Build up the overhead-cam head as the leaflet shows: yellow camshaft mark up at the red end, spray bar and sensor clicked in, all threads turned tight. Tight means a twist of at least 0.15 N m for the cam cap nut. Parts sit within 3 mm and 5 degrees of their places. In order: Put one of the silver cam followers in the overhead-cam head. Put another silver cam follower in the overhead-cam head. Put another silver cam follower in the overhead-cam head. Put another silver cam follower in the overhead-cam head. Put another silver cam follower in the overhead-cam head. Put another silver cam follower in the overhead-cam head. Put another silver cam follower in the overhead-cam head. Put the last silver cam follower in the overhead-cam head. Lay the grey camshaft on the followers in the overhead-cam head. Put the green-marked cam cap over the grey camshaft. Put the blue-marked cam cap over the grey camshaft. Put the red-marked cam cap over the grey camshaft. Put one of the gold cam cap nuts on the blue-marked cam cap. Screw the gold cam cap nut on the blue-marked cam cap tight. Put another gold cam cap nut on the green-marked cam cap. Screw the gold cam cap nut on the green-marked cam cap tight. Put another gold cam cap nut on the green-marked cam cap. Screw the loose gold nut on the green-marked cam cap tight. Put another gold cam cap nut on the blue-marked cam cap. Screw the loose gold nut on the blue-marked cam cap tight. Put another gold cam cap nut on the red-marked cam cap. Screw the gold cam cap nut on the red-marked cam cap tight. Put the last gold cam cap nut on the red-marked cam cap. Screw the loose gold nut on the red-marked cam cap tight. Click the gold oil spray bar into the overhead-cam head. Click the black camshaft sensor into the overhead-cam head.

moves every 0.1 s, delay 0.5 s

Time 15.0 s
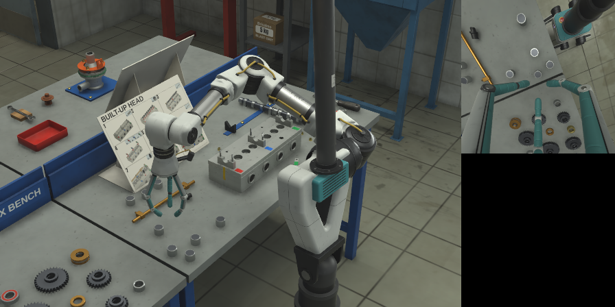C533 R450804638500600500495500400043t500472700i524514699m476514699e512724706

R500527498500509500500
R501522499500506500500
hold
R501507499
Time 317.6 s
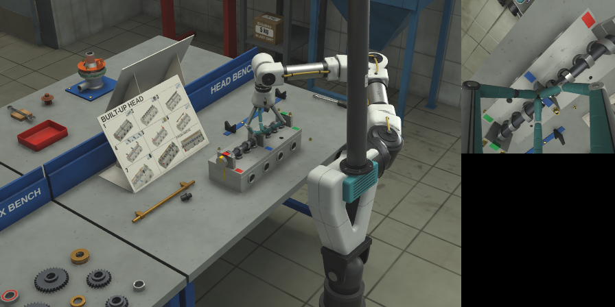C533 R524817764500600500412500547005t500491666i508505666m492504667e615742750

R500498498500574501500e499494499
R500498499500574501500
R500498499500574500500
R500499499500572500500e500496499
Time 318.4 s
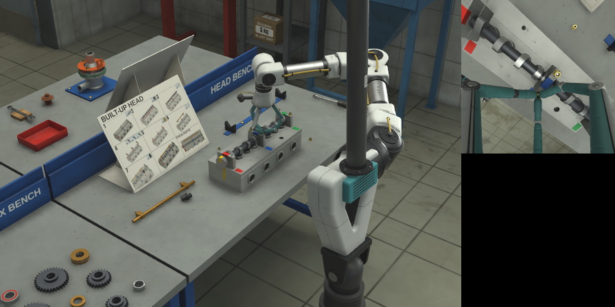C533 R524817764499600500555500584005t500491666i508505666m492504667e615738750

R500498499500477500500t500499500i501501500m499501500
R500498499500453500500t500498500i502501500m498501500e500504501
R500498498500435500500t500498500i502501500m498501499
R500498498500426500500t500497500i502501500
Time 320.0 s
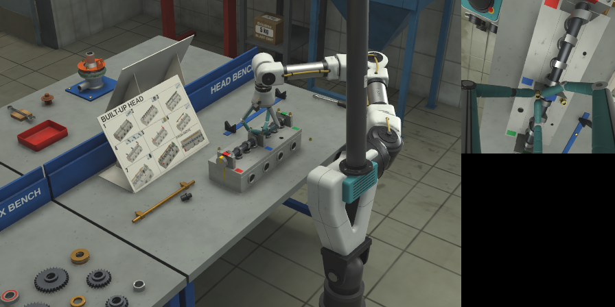C533 R524817764500600499427500568015t500486667i512507667m488507667e615741750

R500499499501422500500
R500499499501422500500
R500498498501422500500e499505501
R500499498500422500500
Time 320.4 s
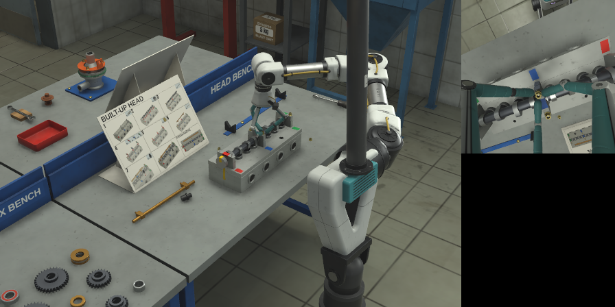C533 R524817764500600499401500489016t500485668i512507668m488507667e615742751

R500499498500422500500e501502500
R500499498500422500500
R500498498500423500500
R500499498500426500500t500503500i497499500m502499500
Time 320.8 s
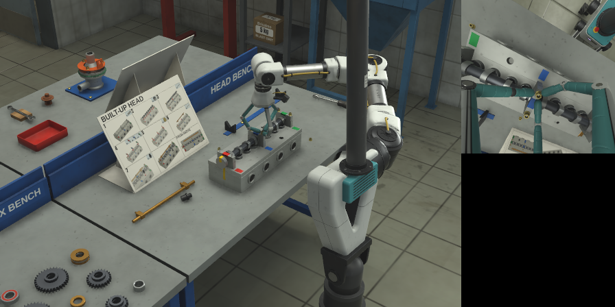C533 R524817764500600500444500417016t500485668i512507668m488507667e615744751

R500499499500446500500t500505500i495498500m504498500
R500498499500468500500t500505500e502500500
Rt500505500i495497500m504498501
R500498499501495500500t500501499i499499499m501500499
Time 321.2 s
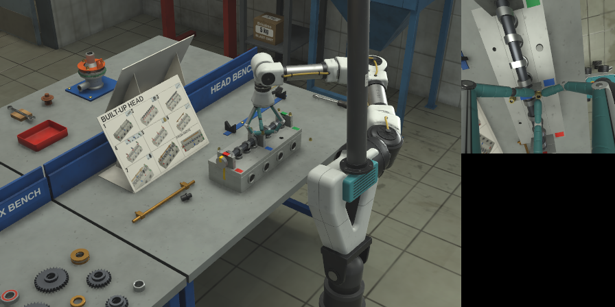C533 R524816764500600500528500404016t500485668i512507668m488507667e615745751

Rt500504497i495497496m505498497
R500499498t500507494i491494493m509495493
R500499498500500500500t500509494i488493492m511494493
hold
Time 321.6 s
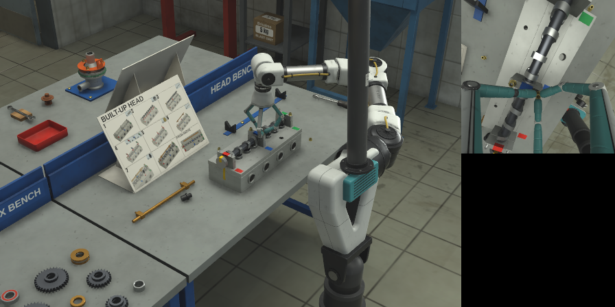C533 R524817764500600500575500434008t500490668i509505668m491505668e615746751

R500499499500513500500t500505499m511494493
R500499499500536500500t500504499
R500499499500557500500
R500499499500570500500e500499500
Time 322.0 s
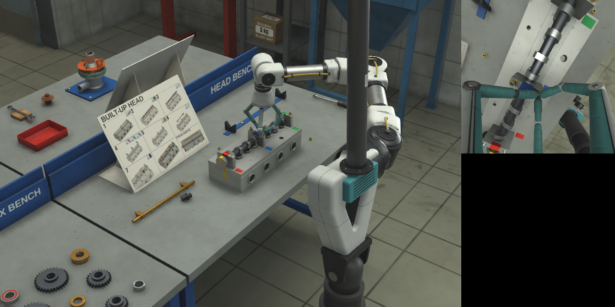C533 R524817764500600501577500436005t500493665i508505667m492505667e615746751

R500499499500575500500
R500499499500576500500e501494499
R500499499500577500500
R500499499500577500500
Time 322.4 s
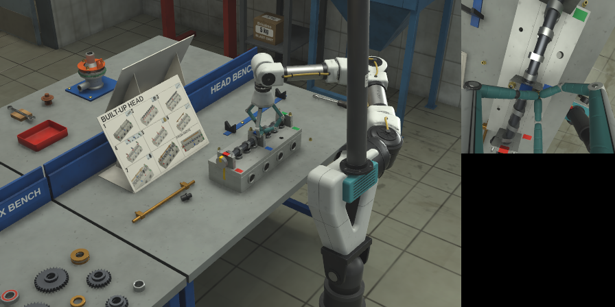C533 R524816764500600500568500427004t500494665i508505667m492505667e615746751

R500500499500577500500t500504499i487494491m512494492e499498500
R500500499500577500500
R500500499500578500500e500495500
R500500499500578500500
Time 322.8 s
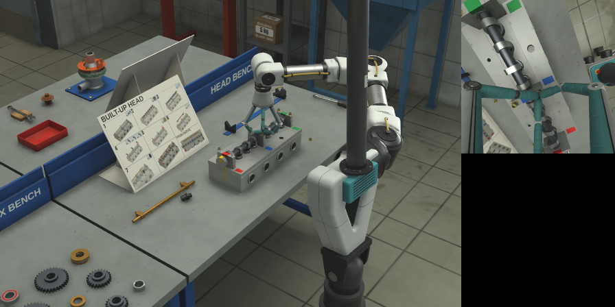C533 R524816764500600500495500400004t500494664i508505667m492505667e615745751

R500500499500577500500
R500500499500577500500t500503500i487495491m512495492e500497499
R500500499500577501500
R500500499500577501500
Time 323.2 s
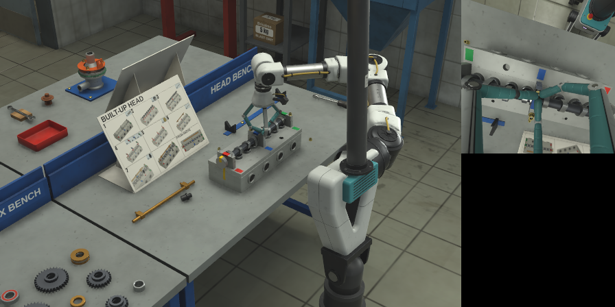C533 R524816764500600500415500447004t500494665i508505667m492505667e615744751

R500500499500577501500e501496499
R500500499500578500500
R500500499500578500500
R500500499500578500500e500496499
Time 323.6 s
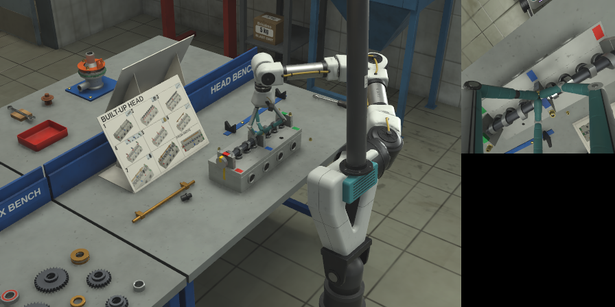C533 R524816764500600500405500530004t500494665i508505667m492505667e615742751

R500500499500577500500
R500501498500577500500e501496499
R500501498500577500500
R500500498500577500500e499495499
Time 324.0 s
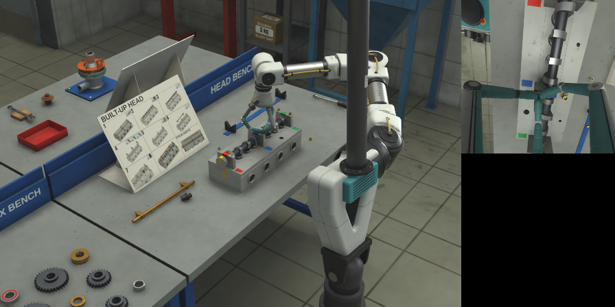C533 R524816764500600500451500587004t500493665i507505667m492504666e615741750

R500500499500566500500
R500500499500547500500
R500500499501527500500t500501500i493497496m507497496
Rt500500499i499500500m501500500
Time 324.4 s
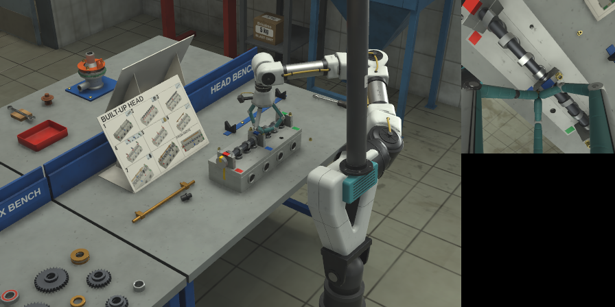C533 R524816764500600500544500590004t500493665i507505667m492505666e615739750

R500500499500491500500t500499500i501500500m499500500
R500500499500464500500t500498500i502501500m498501500e499503501
R500500498500441500500t500497500i503502500m498502500
R500500498500428500500t500496500i503502500m498502500e501505501
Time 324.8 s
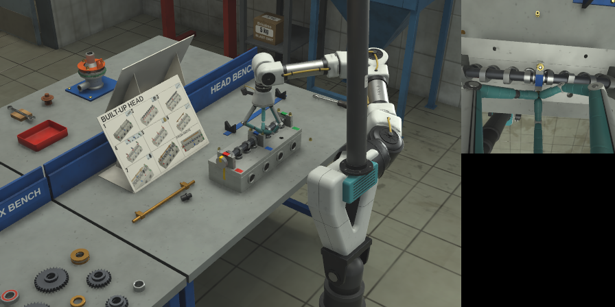C533 R524816764500600500591500542004t500493665i507505667m492505666e615737750

R500500498500424500500t500496501m498502500
R500499499500423500500
R500498499500423500500i501500500m499500500e501506501
R500498498500422500500t500499501
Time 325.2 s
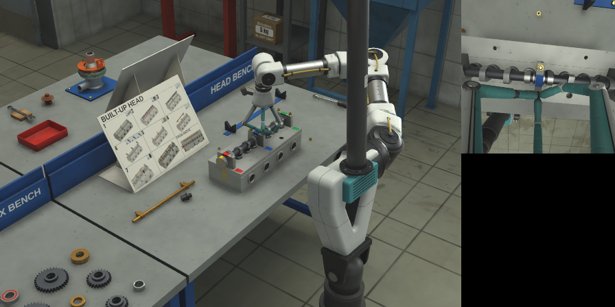C533 R524817764500600500584500554007t500492665i508506667m490505666e615738750

R500498498500422500500t500499501i501500501m500500501
R500499498500422500500t500499501e500506501
R500499499500422500500t500499501m500500501
R500499499500422500500e498503501
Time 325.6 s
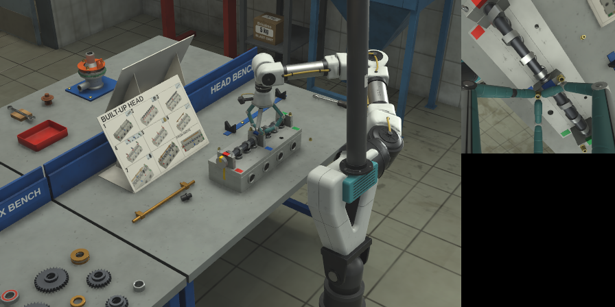C533 R524817764499600500516500599014t500488666i511507667m488507667e615739750

R500499499500422500500
R500499498500423500500
R500499498500423500500e498504501
R500498498500422500500
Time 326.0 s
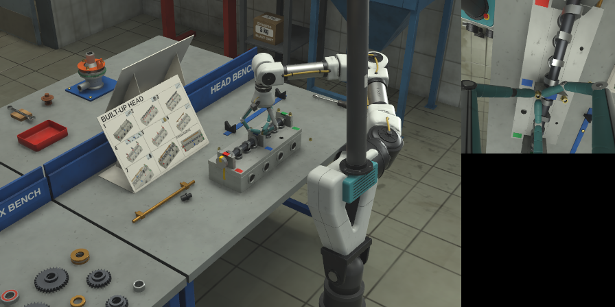C533 R524817764499600499443500582015t500487667i512507667m488507667e615741750

R500498499501422500500
R500498498501422500500e500506501
R500499499500422500500
R500499498500422500500e499505501
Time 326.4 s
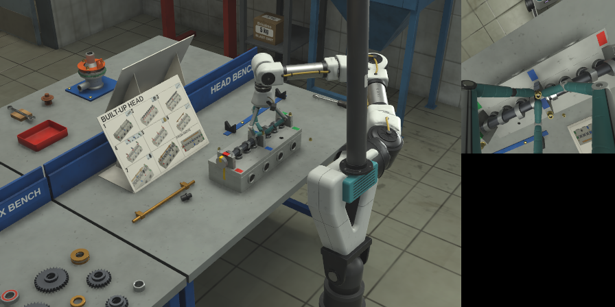C533 R524817764500600499400500500015t500486668i512507668m488507668e615743751

R500499498500422500500
R500499498500423500500e502502500
R500498499500423500500
R500498498500422500500
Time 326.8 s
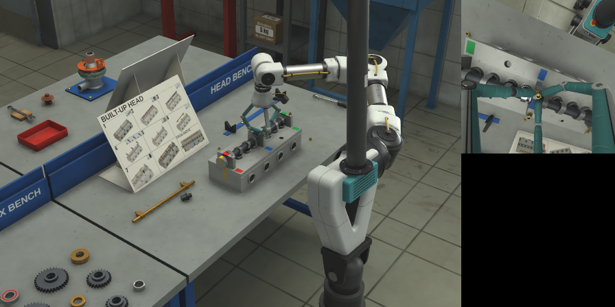C533 R524817764500600500428500431015t500486668i512507668m488507668e615744751

R500499498500434500500t500505500i496497500m505497500
R500500499500457500500
R500498499501478500500t500505500i496497500
Ri500500499m500500499
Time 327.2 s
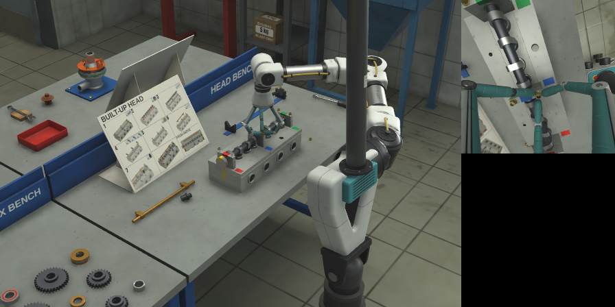C533 R524817764501600500517500401015t500486668i512507668m488507668e615745751

Rt500503498i496498497m505498497
Rt500507495i491495494m509495494
Rt500509493i488493493m513493492
hold
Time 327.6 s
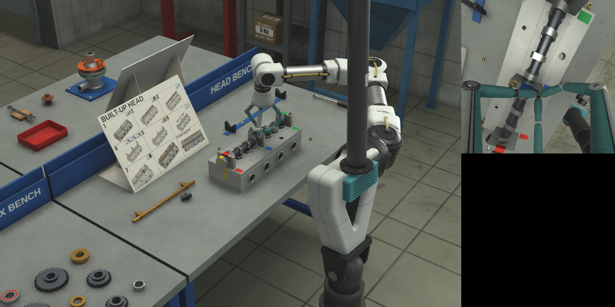C533 R524817764501600500574500433008t500490668i509505668m491505668e615746751

R500499499500504501500t500506497
R500499499500524501500t500505498e500498500
R500499499500547500500
R500499499500565500500e500494499
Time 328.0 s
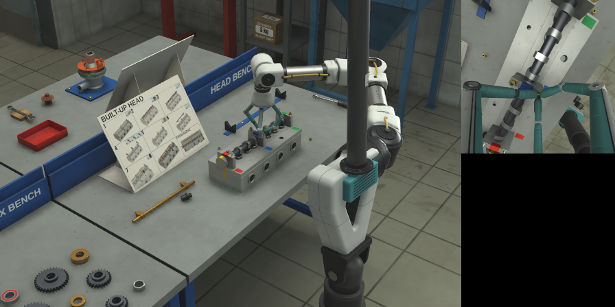C533 R524817764501600501577500436005t500492666i508505667m492505667e615747751

R500499499500573500500
R500499498500576500500
R500500499500577500500e500498500
R500500499500577500500t500504499i488494492m513495492
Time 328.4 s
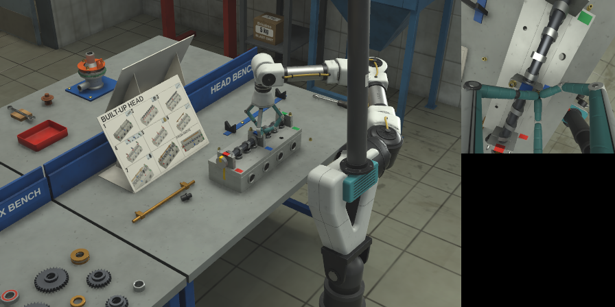C533 R524817764500600501568501427004t500494664i508505667m492504667e615747751

R500499499500577500500
R500499499500577500500
R500499499500578500500e501495500
R500500499500578500500
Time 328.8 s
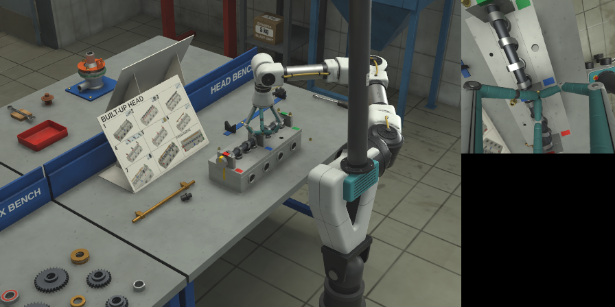C533 R524817764500600500495500400004t500494665i508505667m492504667e615745751

R500500499500578500500e502494500
R500500499500577500500
R500500499500577501500e500496500
R500500499500577501500
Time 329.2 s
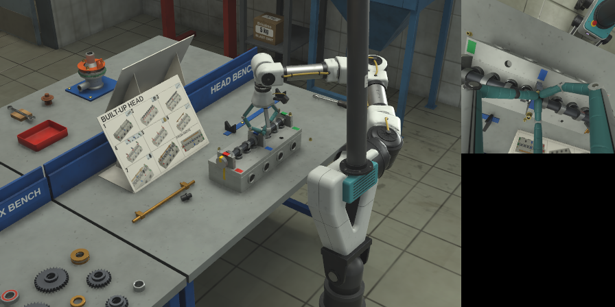C533 R524817764501600500428500430004t500494665i508505667m492504667e615744751

R500500499500577501500t500503500i487495492
R500500499500577500500e501497499
R500500499500577500500
R500500499500578500500m514495491e500495499
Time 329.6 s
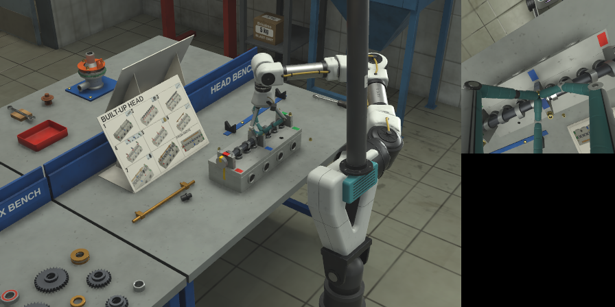C533 R524817764500600500400501509004t500494665i508505667m492504667e615742751

R500500499500578500500
R500500499500577500500e499495499
R500500499500577500500
R500500499500577500500e499495499
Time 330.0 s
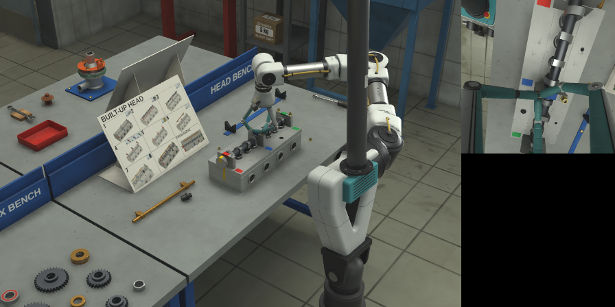C533 R524817764500600500451500587004t500493665i508505667m492504667e615741750

R500500499500574500500
R500500499500557500500
R500500499501537500500t500503500i490496494m511496494
Rt500501500i496499498m504499498
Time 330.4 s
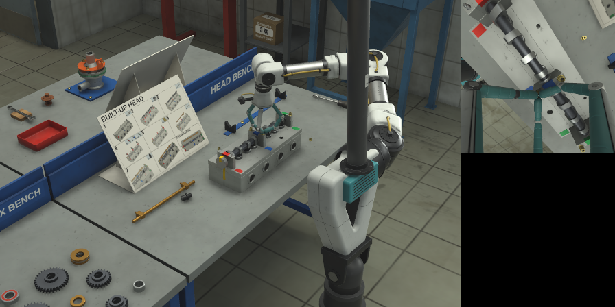C533 R524817764500600500534500594004t500493666i508505667m492504667e615739750

R500500499500503500500t500499500i501500500m499500500
R500501499500477500500t500498500i501501500m499501500e500500500
R500500499500452500500t500497500i502501500m498501500
R500500498500434500500t500496500i503501500m498502500
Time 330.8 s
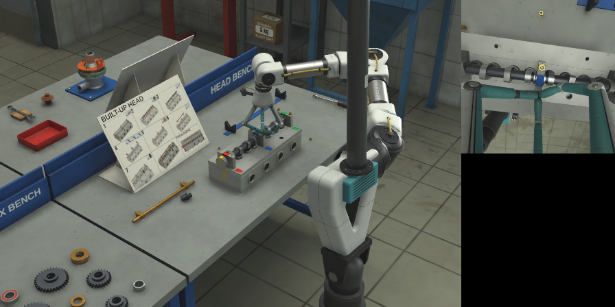C533 R524817764500600500587500550004t500493666i508505667m492504667e615738750

R500500498500426500500t500496501i503502500m497502500
R500499499500423500500t500496500m497502500e502506501
R500498499500422500500t500498500m498501500
R500498498500422500500t500499500i501500500
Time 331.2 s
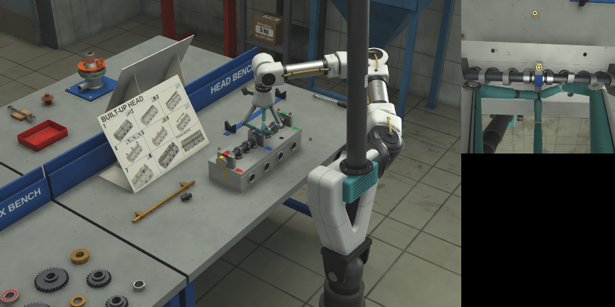C533 R524817764500600500591500542005t500493665i508505667m491505667e615738750

R500499498500422500500t500500501e500506501
R500499499500422500500t500499501
R500499499500422500500t500499501
R500498498500423500500t500499501e499505501
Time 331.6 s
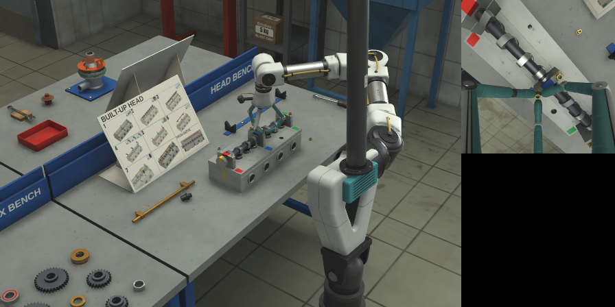C533 R524817764499600500537500593014t500488666i511507667m488507667e615740750

R500498498500423500500
R500498498500422500500
R500499498500422500500e498503501
R500499499500422500500
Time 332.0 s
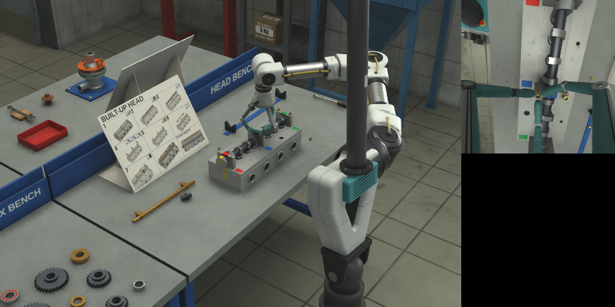C533 R524817764500600499443500582016t500486666i512507667m487507667e615741750

R500499499501422500500
R500498499501422500500e500505501
R500499499500422500500
R500498499500423500500
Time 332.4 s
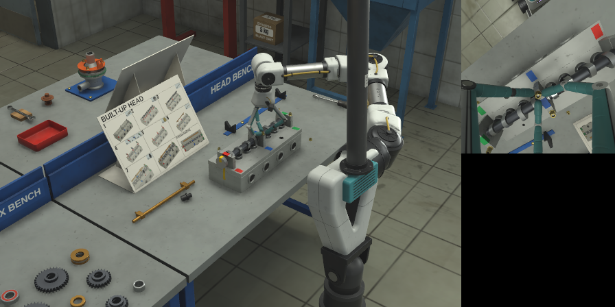C533 R524817764500600499401500510016t500486667i512507667m487507667e615743751

R500499498500423500500e499505501
R500499498500422500500
R500499498500422500500e502502500
R500498498500422500500
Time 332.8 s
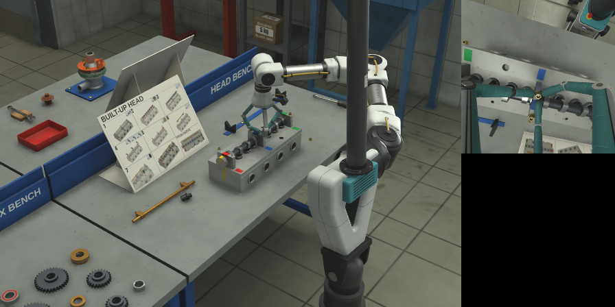C533 R524817764500600500421500439016t500486667i512507667m487507667e615744751

R500498498500426500500t500502500i498499500m502499500
R500499498500445500500t500505500i496498500m504498500
R500500499500468500500
Rt500505500i496498500m504497500
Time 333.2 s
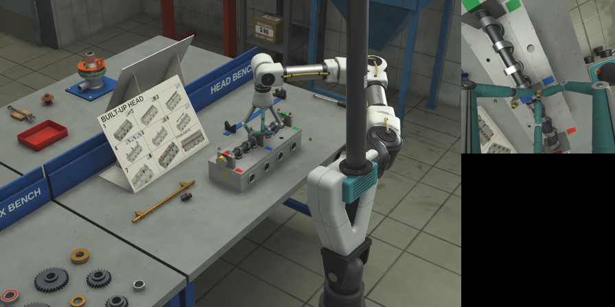C533 R524817764501600500506500400016t500486667i512507667m487507667e615745751

Rt500505500i501500500m504497500
Rt500502499i498498499m502499499
Rt500505496i493496496m506497496
Rt500506495i491495494m507496494
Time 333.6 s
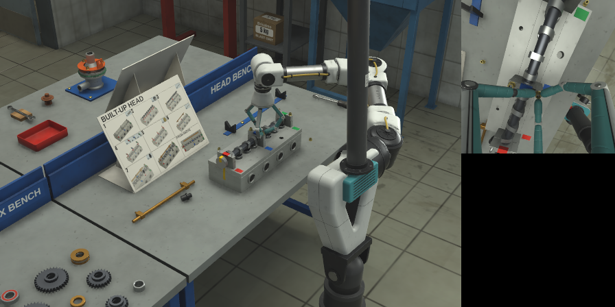C533 R524817764501600500572499431010t500489667i510506667m490506667e615746751

Ri492495495
R500499498501513500500t500505497
R500498498501535500500t500504498e500498500
R500499498500557500500m507496496
R500499499500570500500e502494499
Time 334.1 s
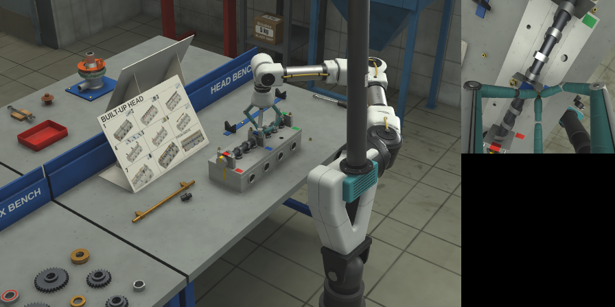C533 R524817764501600500577500436007t500491668i509506668m491505668e615747751

R500499499500575500500t500505497i491496495m508496495
R500498498501576500500t500506497i490495494m509495494
R500499498500577500500t500507496i489494493m511495493
R500499499500577500500m510494494
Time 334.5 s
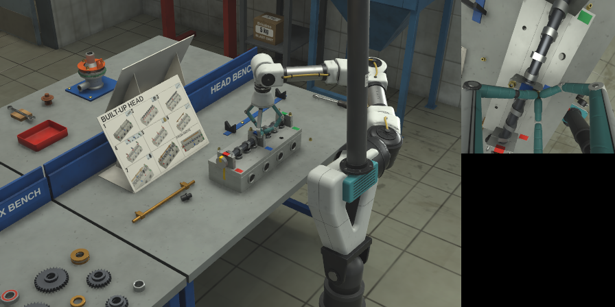C533 R524817764501600500572500431005t500493666i508505667m492505667e615746751

R500499499500577500500i490494494
R500499499500577500500
R500499499500577500500e501491499
R500499499500578500500
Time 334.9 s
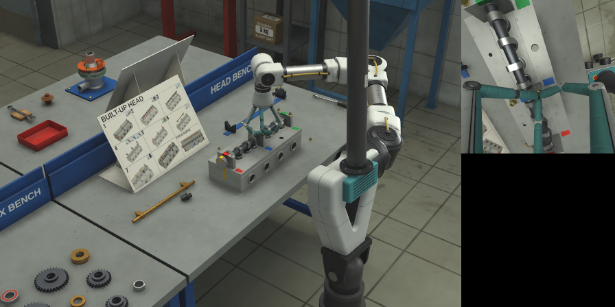C533 R524817764501600500506500400004t500493665i508505667m492505667e615745751

R500499499500578500500
R500499499500578500500e500496500
R500500499500577500500
R500500499500577500500e500495499
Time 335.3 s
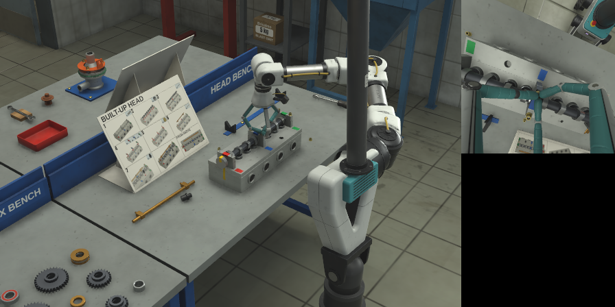C533 R524817764500600500421500438004t500494665i508505667m492505667e615745751

R500499499500577500500
R500499499500577500500
R500500499500577500500e501497499
R500500499500577500500
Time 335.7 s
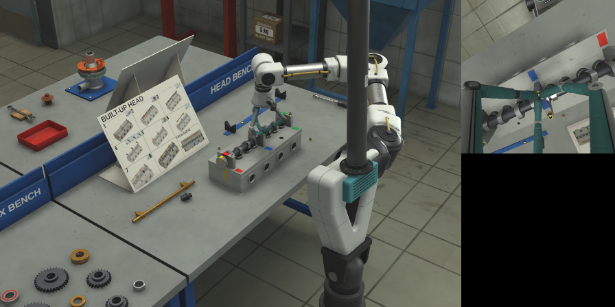C533 R524817764500600499400500509004t500494665i508505667m492505667e615743751

R500500499500578500500e501496499
R500500499500578500500
R500500499500577500500e499495499
R500500499500577500500
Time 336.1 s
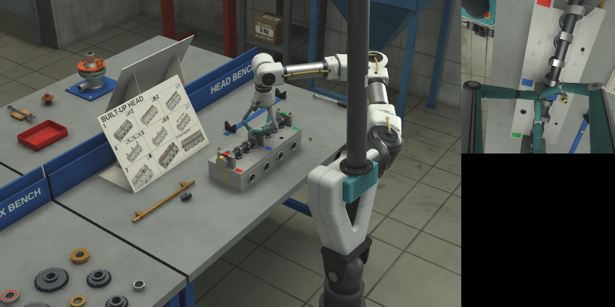C533 R524817764500600499451500587004t500493665i508505667m492504667e615741750

R500499499500566500500
R500499499500548500500
R500499499500527500500t500503498i495497497m505497497
Rt500501500i499500500m501500500
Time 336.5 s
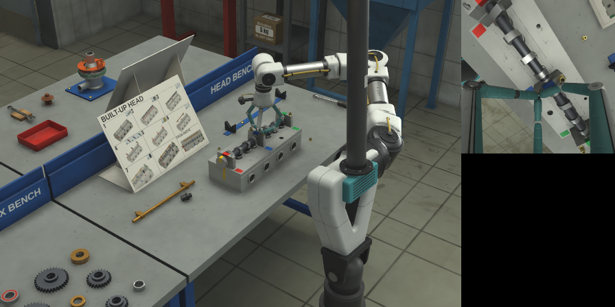C533 R524817764499600500524500597004t500493665i508505667m492504667e615739750

R500499499501490500500t500499500i501500500m499500500e499499500
R500499499501464500500t500498500i502501500m498501500
R500500499500442500500t500497500i502501500m498501500
R500499498500429500500t500496500i503502500m498502500e500504501
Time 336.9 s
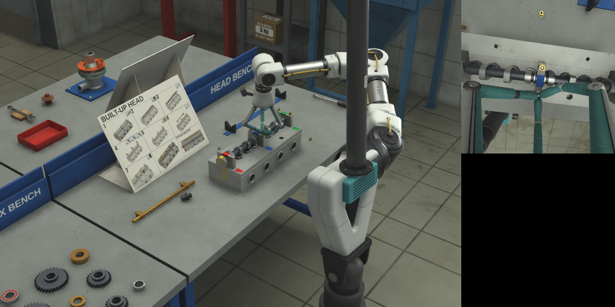C533 R524817764499600500589501545004t500493665i508505667m492504667e615738750

R500499498500424500500
R500498498500423500500t500498501
R500499498500423500500
R500499499500422500500t500498502e500505501
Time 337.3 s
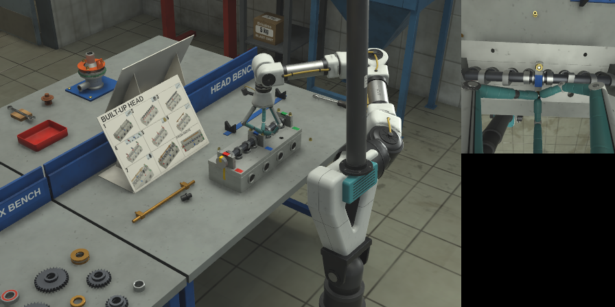C533 R524817764499600500591500542006t500493665i509505667m491505667e615738750

R500499499500422500500m499501500
R500498499500422500500i501500500
R500499498500422500500t500499501e498506501
R500499499500422500500t500499501
